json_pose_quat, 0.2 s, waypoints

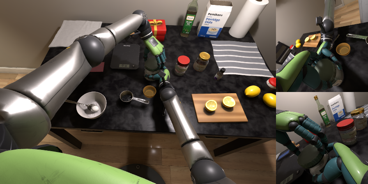R 644 149 45, 36 82 -45, 92 -40 1, 76, tips 15 0 125, 24 91 126, 5 92 125, -10 43 56, -22 42 51. L 646 158 107, 1 -1 -100, 34 94 -1, 73, tips 19 -4 125, 19 -93 125, 3 -92 125, -13 -85 122, -28 -90 109. Camera 114 25 687, 49 20 -85, 37 -93 0
{"right": {"position": [0.644, 0.149, 0.045], "rotation": [0.287, -0.710, -0.468, -0.441], "gripper": 0.076, "thumb": [0.015, 0.000, 0.125], "index": [0.024, 0.091, 0.126], "middle": [0.005, 0.092, 0.125], "ring": [-0.010, 0.043, 0.056], "little": [-0.022, 0.042, 0.051]}, "left": {"position": [0.646, 0.158, 0.107], "rotation": [0.005, 0.173, 0.985, -0.005], "gripper": 0.073, "thumb": [0.019, -0.004, 0.125], "index": [0.019, -0.093, 0.125], "middle": [0.003, -0.092, 0.125], "ring": [-0.013, -0.085, 0.122], "little": [-0.028, -0.090, 0.109]}}

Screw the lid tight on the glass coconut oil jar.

{"right": {"rotation": [0.288, -0.709, -0.468, -0.441], "gripper": 0.062, "thumb": [0.018, 0.049, 0.117], "index": [0.022, 0.065, 0.123], "middle": [0.006, 0.069, 0.122]}, "left": {"rotation": [0.004, 0.164, 0.986, -0.006], "gripper": 0.058, "thumb": [0.014, -0.049, 0.116], "index": [0.020, -0.066, 0.124], "middle": [0.005, -0.079, 0.124], "ring": [-0.013, -0.088, 0.122]}}
